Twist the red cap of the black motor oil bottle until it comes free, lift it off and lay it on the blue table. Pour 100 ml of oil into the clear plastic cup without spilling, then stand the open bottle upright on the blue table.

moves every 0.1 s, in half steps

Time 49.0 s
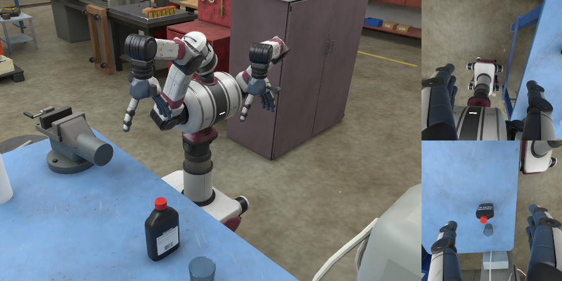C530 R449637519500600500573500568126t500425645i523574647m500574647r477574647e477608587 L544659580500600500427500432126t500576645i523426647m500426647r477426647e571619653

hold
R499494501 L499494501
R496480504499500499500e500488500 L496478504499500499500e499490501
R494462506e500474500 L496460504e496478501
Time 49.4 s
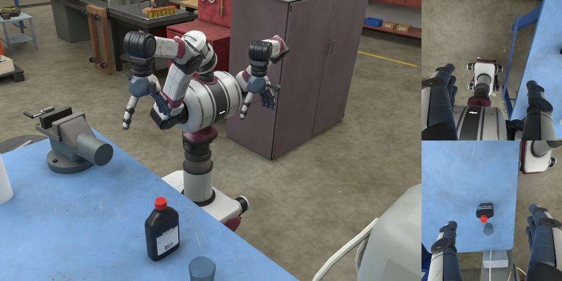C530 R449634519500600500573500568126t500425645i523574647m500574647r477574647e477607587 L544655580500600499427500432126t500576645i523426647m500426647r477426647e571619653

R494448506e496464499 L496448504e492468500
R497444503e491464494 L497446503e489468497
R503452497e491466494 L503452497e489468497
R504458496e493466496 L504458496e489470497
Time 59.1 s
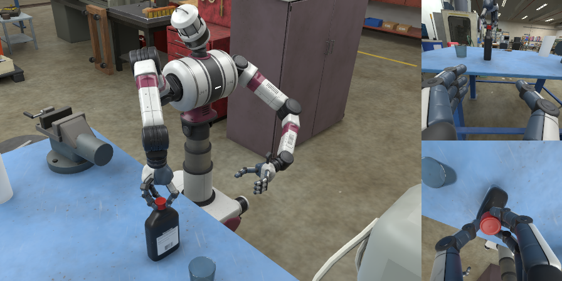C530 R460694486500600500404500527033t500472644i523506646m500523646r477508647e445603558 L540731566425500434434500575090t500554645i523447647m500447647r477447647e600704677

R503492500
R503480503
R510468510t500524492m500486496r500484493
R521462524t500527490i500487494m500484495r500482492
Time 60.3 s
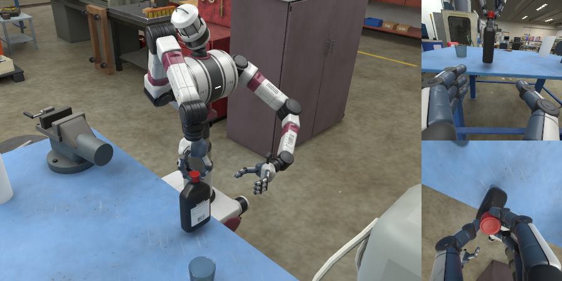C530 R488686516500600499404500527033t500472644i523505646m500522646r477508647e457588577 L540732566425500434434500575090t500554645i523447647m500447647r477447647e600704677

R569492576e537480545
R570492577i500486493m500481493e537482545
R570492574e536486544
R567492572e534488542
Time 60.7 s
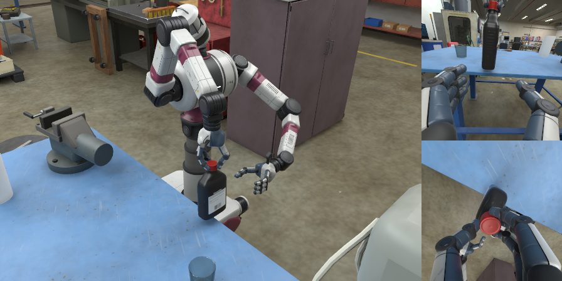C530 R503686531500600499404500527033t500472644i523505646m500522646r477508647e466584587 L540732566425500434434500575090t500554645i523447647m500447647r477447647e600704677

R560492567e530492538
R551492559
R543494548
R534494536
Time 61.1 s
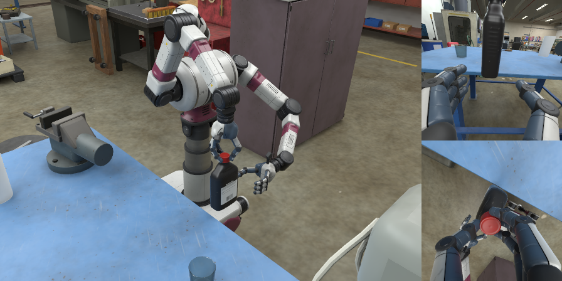C530 R514685543500600499404500527033t500472644i523505646m500522646r477508647e472582595 L540731566425500434434500575090t500554645i523447647m500447647r477447647e600704677

R526494528
R516494518
R509494511i500487494
hold
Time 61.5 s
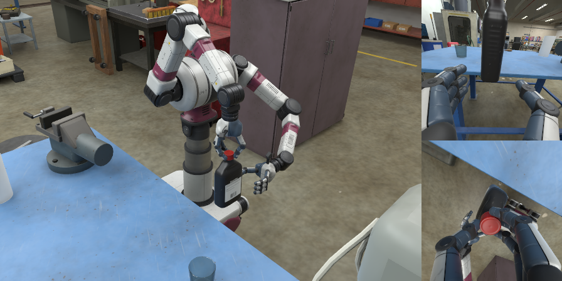C530 R517685546500600500404500527033t500472644i523505646m500522646r477508647e475582597 L540731566425500434434500575090t500554645i523447647m500447647r477447647e600704677

hold
hold
R500494500 L481498485t500494500i500507500m500507500r500507500
L460498466i500511500m500511500r500511500
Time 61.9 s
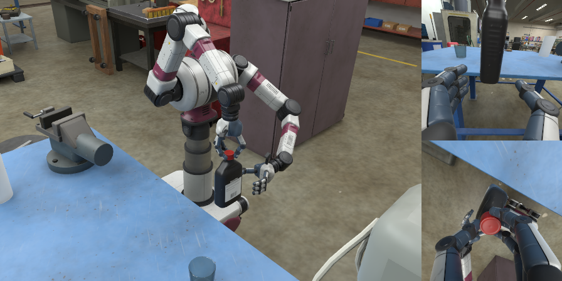C530 R517685546500600500404500527033t500472644i523505646m500522646r477508647e475582597 L537731564425500434434500575085t500552645i523450647m500450647r477450647e599704676

L443498450500498500500
L436498443500496500500i500504500m500504500r500504500
L439498445500496500500i500502500m500502500r500502500
L447496454500496500500t500498500
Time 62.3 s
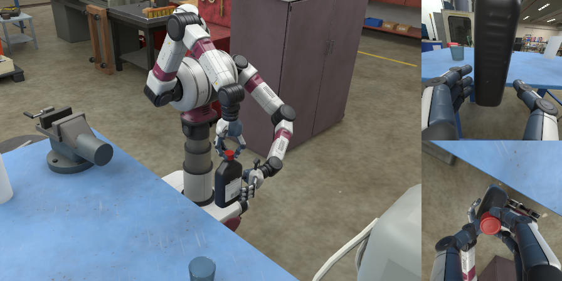C530 R517685546500600500404500527033t500472644i523505646m500522646r477508647e475582597 L524731552426500433433500574075t500549645i523457647m500457647r477457647e591707665

L459496465t500496500
L472498475t500499500
L484500487t500493500i500504499m500504499r500504499
Lt500497500i500500499m500500499r500500499
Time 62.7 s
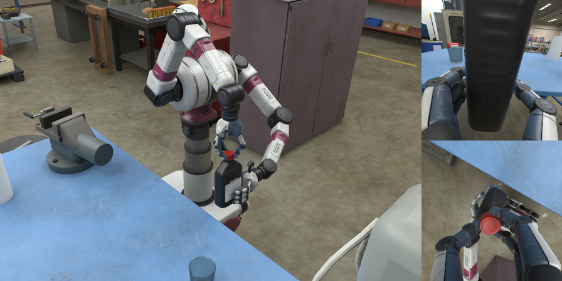C530 R517685546500600500404500527033t500472644i523505646m500522646r477508647e475582597 L519731547427500432432500573069t500545645i523459646m500459646r477459646e586707659

Lt500492500i500503500m500503500r500503500
Lt500496500i500504500m500504500r500504500
Lt500495500i500505500m500505500r500505500
Lt500495500i500505500m500505500r500505500
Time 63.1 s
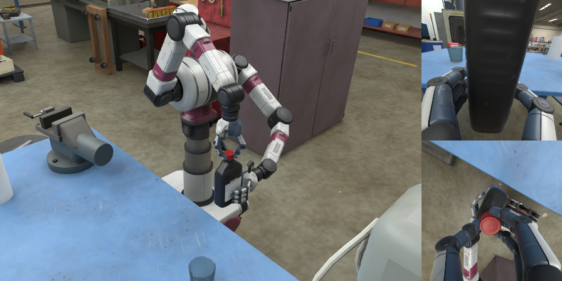C530 R517685546500600500404500527033t500472644i523505646m500522646r477508647e475582597 L519731548427500432432500573060t500540645i523462646m500462646r477462646e586707659

Lt500495500i500505500m500505500r500505500
Ri500488494m500480492r500479489 Lt500495500i500505500m500505500r500505500
Lt500495500i500505500m500505500r500505500
Lt500494499i500503500m500502500r500502500
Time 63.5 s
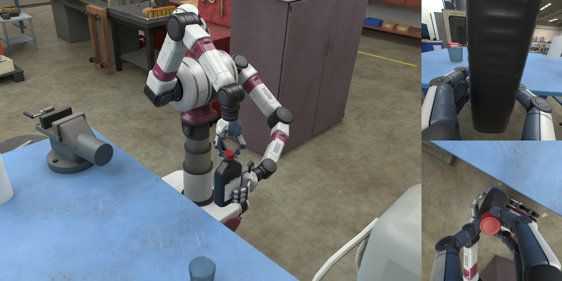C530 R517685546500600500404500527032t500472644i523505646m500522646r477507646e475582597 L519731548427500432432500573054t500537645i523466647m500466647r477466647e586707659

Lt500481496i500509499m500509499r500509499
Lt500468490i500516497m500516497r500516497
Lt500465487i500519495m500519495r500519495
Lt500465487i500521495m500521495r500521495
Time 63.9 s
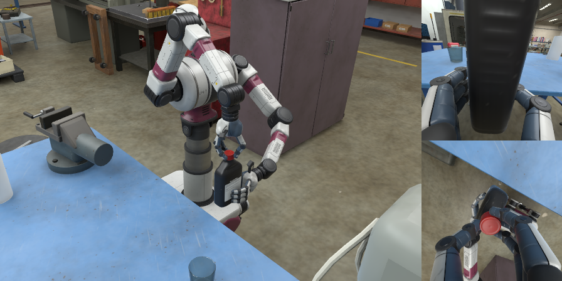C530 R517685546500600500404500527032t500472644i523505646m500522646r477507646e475582597 L519731548427500432432500573050t500534645i523466646m500466646r477466646e586707659

hold
hold
R500494500499486499500
R500494500499470499500
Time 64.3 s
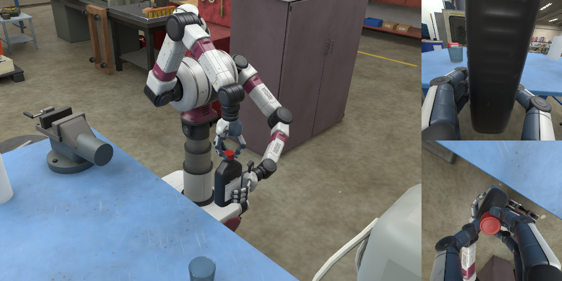C530 R517685546500600500402500520033t500472644i523506646m500522646r477507646e474582597 L519731548427500432432500573050t500534645i523466646m500466646r477466646e586707659

R500494500500450500500e474500475
R500494503500430500500
R499494501499410499500
R499494501499394499500e453506454
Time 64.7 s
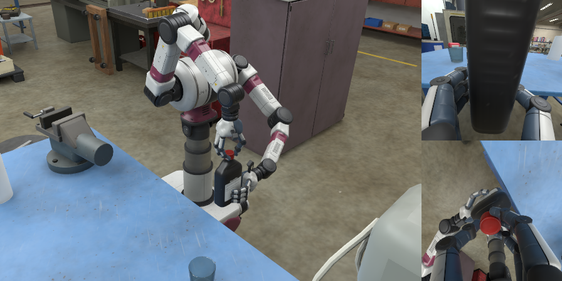C530 R517685546500600499406500466032t500472644i523505646m500522646r477507646e468582591 L519731548427500432432500573050t500534645i523466646m500466646r477466646e586708660

R500494500500388500500
R500494500500388500500i500489495e453516448
R500494503500388500500
R500492503500388500500e456524451 L500500500500500500500
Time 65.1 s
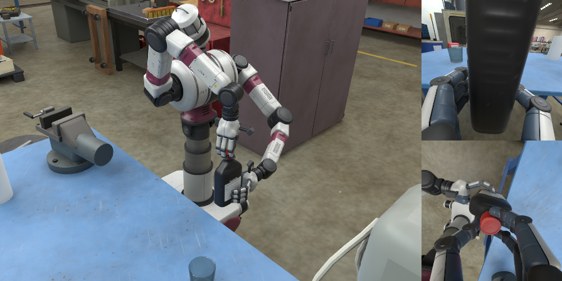C530 R517685546500600499462499407032t500472644i523505646m500522646r477507647e458585581 L519731548427500432432500573050t500534645i523466646m500466646r477466646e586707660

R499492501500388500500e459526451
R499492501500388500500e461530451
R499494501500388500500e466532455
R499494501500388500500
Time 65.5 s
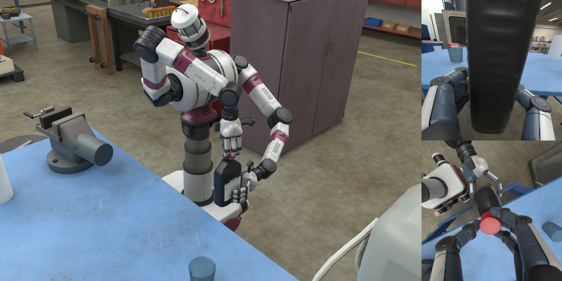C530 R517684546501600499534499406032t500472644i523505646m500522646r477507647e449591571 L519731548427500432432501573050t500534645i523466646m500466646r477466646e586708659

R499492501501388501500
R499492501501388501500e477534461
R499492501501388501500e478536462
R499492501499388501500e483536466
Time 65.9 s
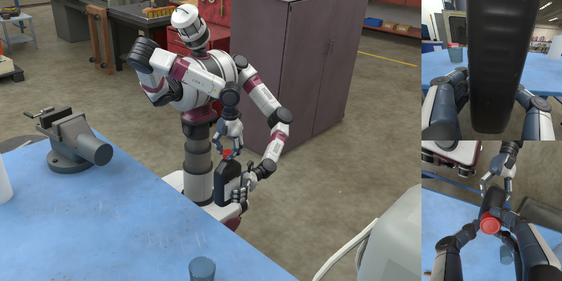C530 R517684546501600500596499471032t500472644i523505646m500522646r477507647e444598562 L519730547427500432432501573050t500534645i523466646m500466646r477466646e586707659

R500492503499390501500e487534470
R500492503500388503500e490532473
R500492500500388503500
R500492500499388501500
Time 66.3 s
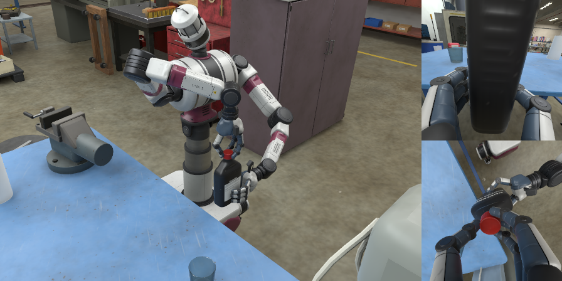C530 R517684546501600500586499551032t500472644i523505646m500522646r477507647e440606556 L519730547427500432432501573050t500534645i523466646m500466646r477466646e586707659

R499490501499388501500
R499490501499388501500e496528482
R500490500499392501500e497528480
R500492500499400501500
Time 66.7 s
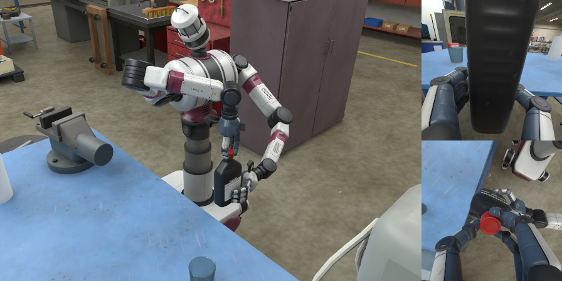C530 R517684546501600500523499597032t500472644i523505646m500522646r477507647e438612552 L519730547427500432432500573050t500534645i523466646m500466646r477466646e586707659

R500492500499414501500
R499496501499434501500t500531487i500490496m500480492r500479488
R499500501499462501500
hold
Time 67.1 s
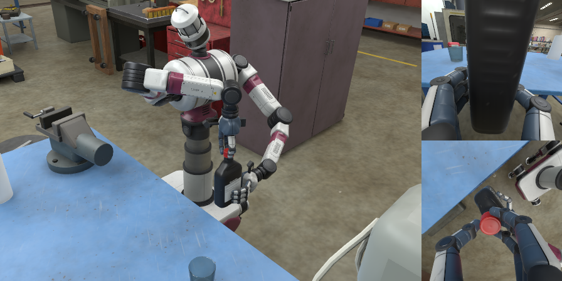C530 R517682546500600500483500599032t500472644i523505646m500522646r477507646e438614551 L519731547427500432432500573050t500534645i523466646m500466646r477466646e586707659

hold
hold
R500480500
R497460497500504500500
